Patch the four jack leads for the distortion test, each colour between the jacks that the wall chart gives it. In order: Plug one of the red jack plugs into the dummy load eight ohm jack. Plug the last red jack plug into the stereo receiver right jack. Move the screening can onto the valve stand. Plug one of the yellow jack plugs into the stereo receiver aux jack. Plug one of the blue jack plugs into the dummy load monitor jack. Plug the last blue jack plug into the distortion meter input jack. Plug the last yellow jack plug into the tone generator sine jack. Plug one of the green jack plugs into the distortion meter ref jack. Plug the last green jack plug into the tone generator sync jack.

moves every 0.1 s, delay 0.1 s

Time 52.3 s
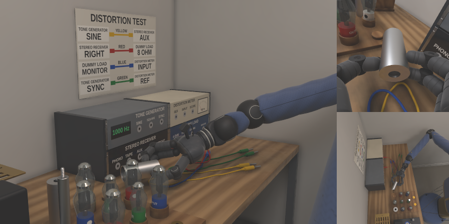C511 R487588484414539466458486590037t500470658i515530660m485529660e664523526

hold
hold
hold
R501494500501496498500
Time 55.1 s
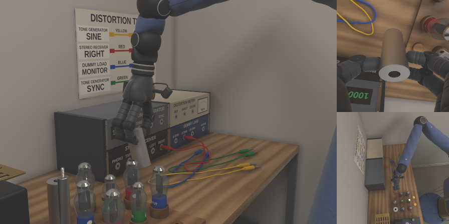C511 R477565478485599500465494407036t500470658i515530660m485529660e582443518

R481504482504472517500e517516511
R480504478502476514500
R480504475500482510500
R481505473499488506500
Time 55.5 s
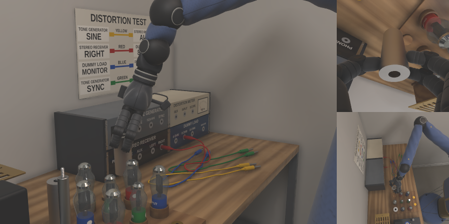C511 R469567471466594497500497400036t500470658i515530660m485529660e587446521

R483507473499493503500
R489509480500496501500t500511496e484507497
R494513488500498500500t500508497i500492497m500493497
R498513495
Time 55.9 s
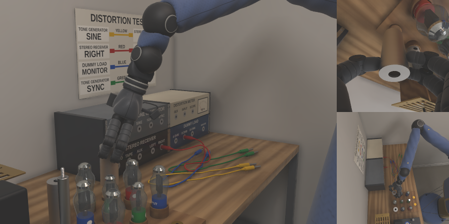C511 R462571461462592492514497401036t500470658i515530660m485529660e580450520

R500512498
R500506499
R500502499
hold
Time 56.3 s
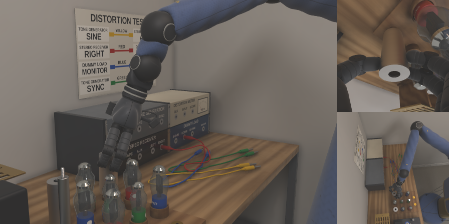C511 R462575460462592492514497401037t500470658i515530660m485529660e578454521

hold
R499501498
R499504498
R499506498
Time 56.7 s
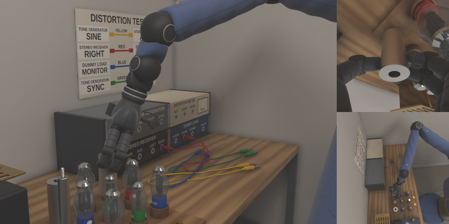C511 R461576460462592492514497401037t500470658i515530660m485529660e577454521

R498505498
R499504498
R500504498
R500504499
